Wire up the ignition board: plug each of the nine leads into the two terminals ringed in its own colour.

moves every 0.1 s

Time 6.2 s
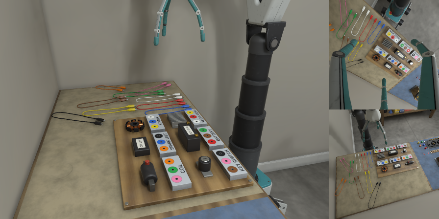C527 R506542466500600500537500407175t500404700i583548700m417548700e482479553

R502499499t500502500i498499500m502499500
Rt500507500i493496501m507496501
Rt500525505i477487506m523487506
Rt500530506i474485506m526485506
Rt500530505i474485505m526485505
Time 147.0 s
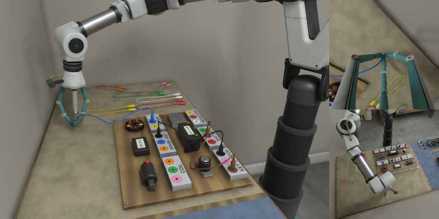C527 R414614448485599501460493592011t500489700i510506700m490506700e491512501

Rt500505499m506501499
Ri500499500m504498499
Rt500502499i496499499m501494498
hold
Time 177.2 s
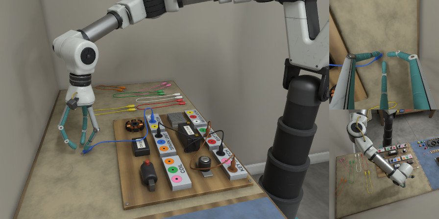C527 R431615414488599492412493547028t500478700i515509699m481511700e488513489

R512485506
hold
R506494502
hold
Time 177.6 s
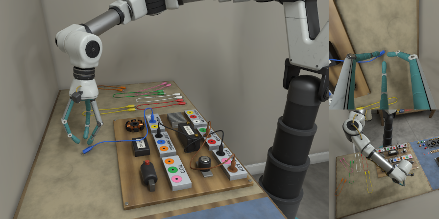C527 R433612415487599492412492547028t500478700i515509699m481511700e488511492

R502498500
hold
hold
R504504500
R506510500
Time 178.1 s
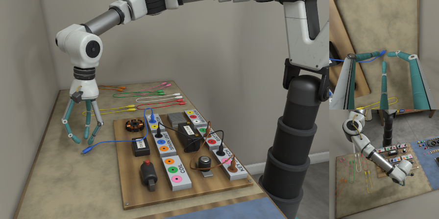C527 R434612415488599492412493547028t500478700i515509699m481511700e488511492

R507516500
R506517499
R504515499
R503512500
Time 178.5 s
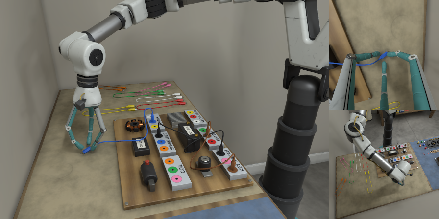C527 R435618415488599492412493547028t500478700i515509699m481511700e489514492

R502509500
R502506500
R501504499
R501502498
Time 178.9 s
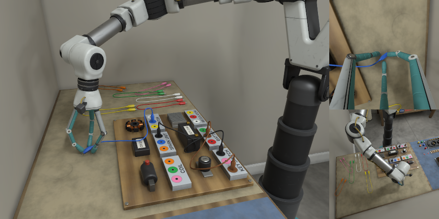C527 R435620415488599492412493547028t500478700i515509699m481511700e489515491

R500502499i501500501
R500503499
Ri503500502
hold
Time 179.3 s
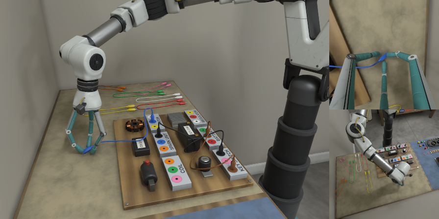C527 R434621415487599492412492547027t500478700i513508699m481511700e489516491

Ri505501502
Ri506501502
Ri508501502
Ri506501501
Rt500503501i500501500m501499500
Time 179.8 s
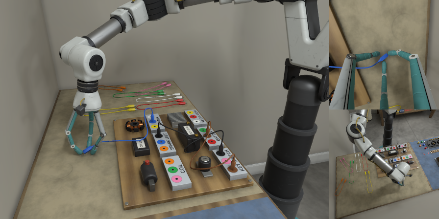C527 R434621415488599492412493547031t500478699i520509701m481511700e489516490

Ri496500499
Rt500502501i495499499
hold
hold
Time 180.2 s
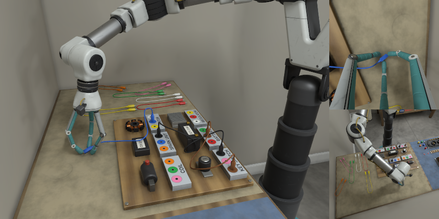C527 R435621415488599492412493547027t500480700i517509700m482510700e489516490

Ri499500500
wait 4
R501499500
R501498500
hold
hold
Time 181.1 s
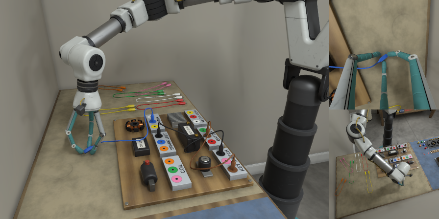C527 R435621415488599492412493547026t500480701i516509700m482510700e489516490

Rt500505500m503498501
hold
R501498500t500506499m504498500
Rt500506499m505497500
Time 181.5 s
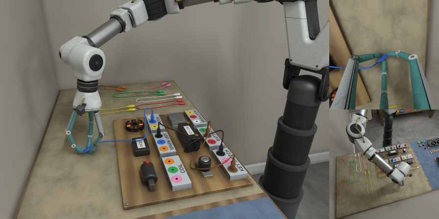C527 R434621415488599492412493547019t500486700i516509700m486508700e489516490

Rt500504499m505497499
hold
Rm505497499
Rt500502499m506496498
